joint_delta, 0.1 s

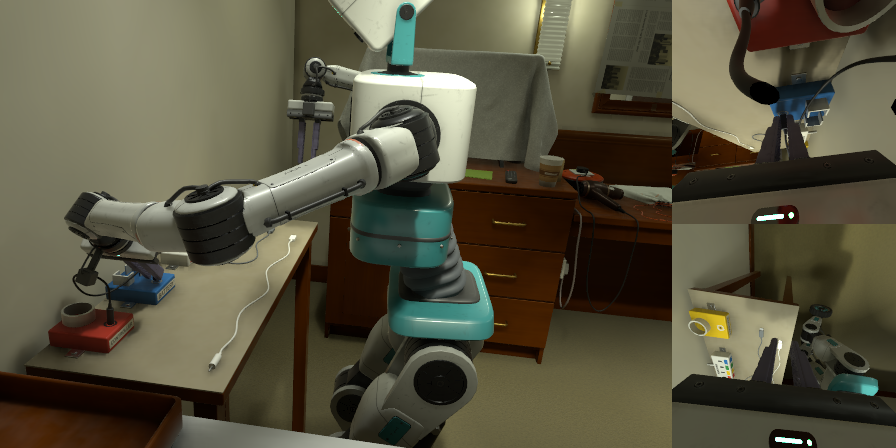R joints 102 100 -90 111 -70 97 -74, 311 -432 189, 1 31 -95, -100 2 0, 25. L joints 70 43 -83 76 -59 60 -74, 530 107 59, -1 -71 -70, 100 -2 0, 12. Torso joints 335. Base. Camera 62 1032 527, 10 -94 -34, -99 -12 5

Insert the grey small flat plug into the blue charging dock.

R500499500499500500500500 L493496496494496498496488 B500500500
